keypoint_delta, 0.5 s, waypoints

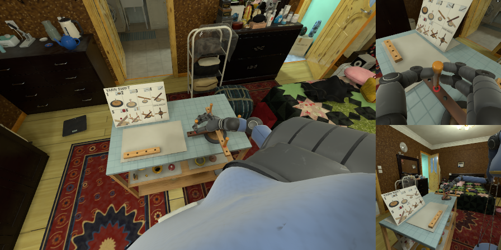R 49 765 600, -73 51 44, 52 0 86, 12, tips 0 -19 158, 15 16 160, -15 14 160. Base. Head -34 52. Camera 940, 0 79 61, 100 0 0

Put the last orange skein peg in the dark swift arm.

R500502500507500510495500490t500511495i500489494m500488493 B500500500
